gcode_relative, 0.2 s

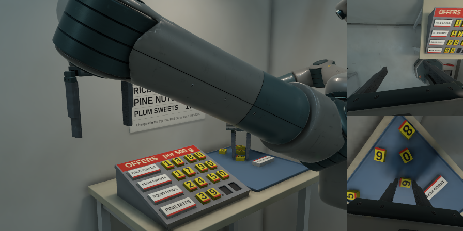R 635 -397 25, 0 0 -100, -91 -42 0, 50. L 500 417 336, 0 0 -100, 0 -100 0, 128. Base. Camera -121 850 510, 67 -72 -20, -73 -68 -2

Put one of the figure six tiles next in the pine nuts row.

T1 G91 G1 X-0.4 Y0.3 Z0.0 A0.0 B0.1 C-0.5 S34.0
